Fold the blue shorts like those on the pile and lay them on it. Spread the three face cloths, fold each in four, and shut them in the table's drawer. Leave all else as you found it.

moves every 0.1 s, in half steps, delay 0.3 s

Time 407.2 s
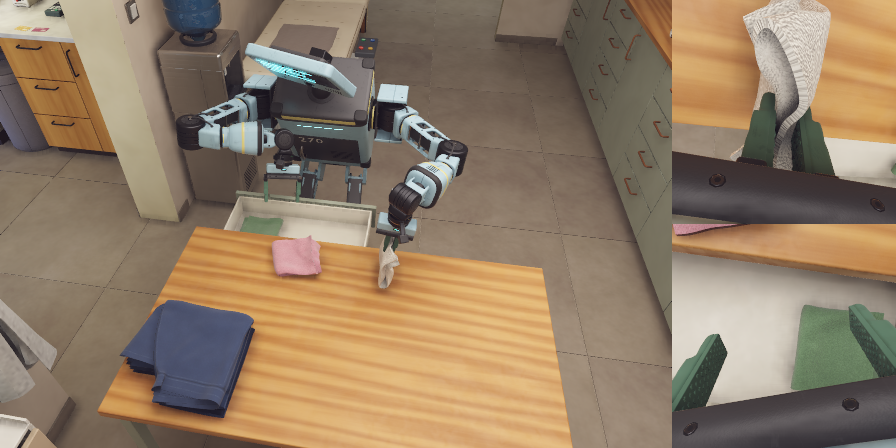C544 R454786574494587451403484484098e381729597 L543779508486599503402486516013e594735569

hold
hold
hold
hold
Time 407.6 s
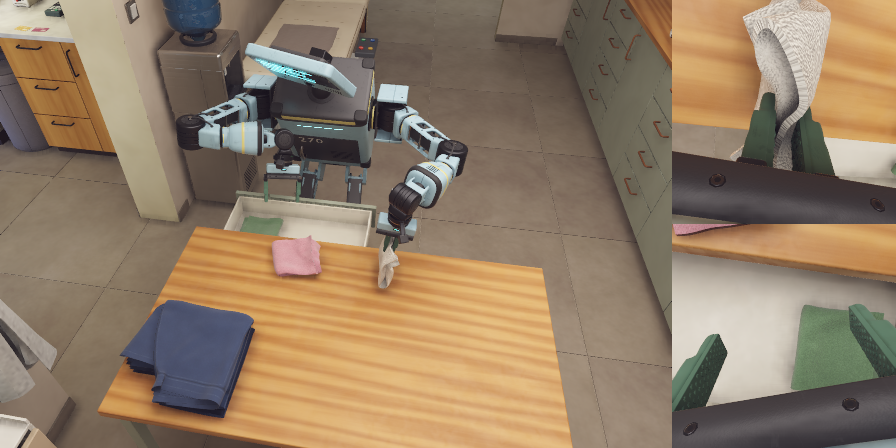C544 R454786574494587451403484484098e381729597 L543779509486599503402486516013e594735569

R490500497501498498500 L497498514e512490508
R480498494504498497500 L492496532e520490513
R468498492506498497500 L486492549
R460498491507496495500 L480494561
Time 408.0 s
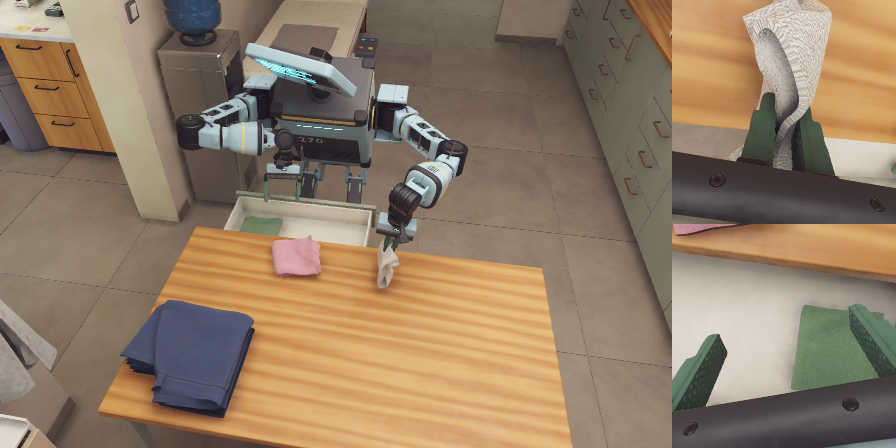C544 R454786574494587451403484484098e381729597 L542779509486599503402486516013e594735569

R455498490508496493500 L476494564
R456496493510496494500 L474492563
R457496496510496494500 L472494562
R456496498508496493500 L471496560
